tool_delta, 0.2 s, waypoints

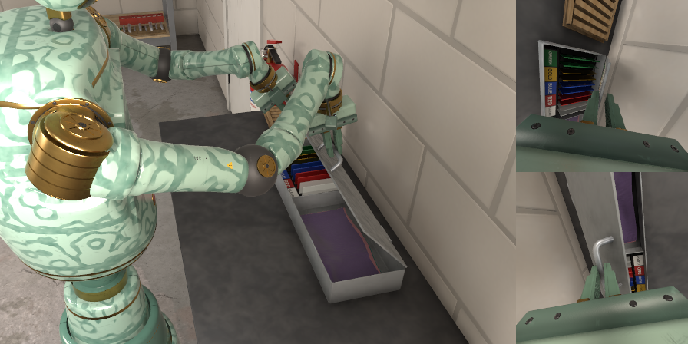R 178 661 989, 22 97 5, -95 22 -22, 10. L 101 672 1177, 62 77 14, 75 -63 19, 13. Base. Camera 861, 0 59 81, 100 0 0

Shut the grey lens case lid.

R500500499500500500498 L500500499500500500499 B500500500
